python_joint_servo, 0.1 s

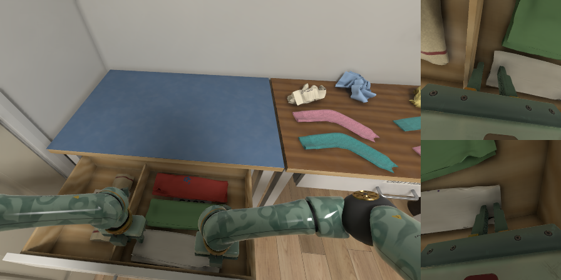R joints 58 11 -105 97 80 -90 123, 262 -1 655, -14 -1 -99, 0 -100 1, 13. L joints 51 57 -94 115 70 -75 89, 291 252 665, -9 -4 -100, 1 -100 4, 28. Torso joints 284. Base. Head 5 50. Camera 164 7 1315, 64 6 -77, 9 -100 0
right.servo_j([1.010, 0.195, -1.839, 1.697, 1.395, -1.577, 2.138])
right.gripper.move(0.013)
left.servo_j([0.891, 1.002, -1.642, 2.014, 1.226, -1.308, 1.558])
left.gripper.move(0.028)
torso.move(0.284)
base.move(0.000, 0.000, 0.000)
head.move(0.088, 0.874)

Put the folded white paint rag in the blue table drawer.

right.servo_j([1.008, 0.195, -1.839, 1.694, 1.393, -1.574, 2.134])
left.servo_j([0.896, 1.013, -1.642, 2.022, 1.233, -1.320, 1.559])
